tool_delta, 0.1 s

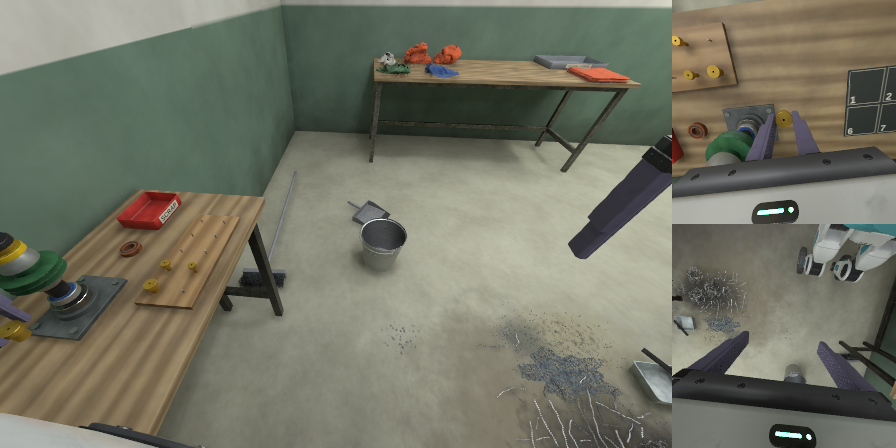R 361 223 179, 0 100 0, -98 0 21, 128. L -549 413 176, 0 100 0, -6 0 -100, 30. Base. Camera 549, 0 70 72, 100 0 0

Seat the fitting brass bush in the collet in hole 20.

R500500500 L471540500499500500470 B500500500
